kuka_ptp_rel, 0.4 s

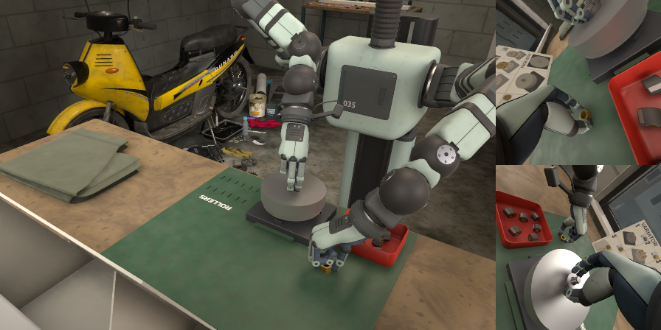R joints 134 13 60 106 47 0 -20, 505 5 97, 2 -2 -100, 91 42 1, 27, tips 11 20 104, 19 58 105, 5 60 105, -8 36 46. L joints 119 23 32 74 5 -37 -75, 608 131 19, 0 0 -100, -43 90 0, 9, tips 13 -24 105, 13 -54 106, 6 -37 62, -9 -34 55. Torso joints 630. Base. Camera 1122 312 519, -72 -49 -49, -57 82 1

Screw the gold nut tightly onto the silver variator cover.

R: PTP_REL {A1 3.85, A2 7.89, A3 0.53, A4 -0.31, A5 -0.18, A6 -7.12, A7 -10.17}
R: GRIP(45.1)
R: SET_thumb({thumb_x 0.5, thumb_y -6.0, thumb_z 0.0})
R: SET_index({index_x 1.0, index_y 5.9, index_z 0.1})
R: SET_middle({middle_x 0.0, middle_y 4.1, middle_z 0.1})
R: SET_ring({ring_x 0.1, ring_y -2.5, ring_z 6.4})
L: PTP_REL {A1 0.10, A2 0.02, A3 0.04, A4 0.19, A5 0.14, A6 0.22, A7 0.21}
L: GRIP(0.0)
L: SET_thumb({thumb_x 1.0, thumb_y -14.2, thumb_z -5.1})
L: SET_index({index_x 1.8, index_y 13.0, index_z -5.1})
L: SET_middle({middle_x 0.0, middle_y 0.0, middle_z -2.6})
L: SET_ring({ring_x 0.0, ring_y -0.7, ring_z -1.4})
